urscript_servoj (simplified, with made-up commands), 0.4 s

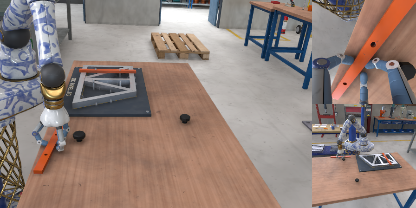R joints 103 40 -9 114 10 28 -66, -89 -391 1, -1 2 -100, 61 -79 -2, 30, tips 0 -33 134, 8 6 135, -23 13 133. Torso joints 576. Base. Camera -686 -1162 604, 76 49 -42, 56 -82 6
servoj([1.8003, 0.6901, -0.1508, 1.9831, 0.1681, 0.4908, -1.1525])
rq_move(201)
set_thumb([0.000, -0.033, 0.134])
set_index([0.008, 0.006, 0.135])
set_middle([-0.023, 0.013, 0.133])
set_torso([0.576])
set_base([0.000, 0.000, 0.0000])

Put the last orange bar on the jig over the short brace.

servoj([1.7991, 0.6839, -0.1526, 1.9855, 0.1673, 0.4940, -1.1512])
rq_move(250)
set_thumb([0.000, -0.009, 0.120])
set_index([-0.017, -0.010, 0.104])
set_middle([0.005, -0.002, 0.112])
set_base([0.000, 0.000, -0.0001])
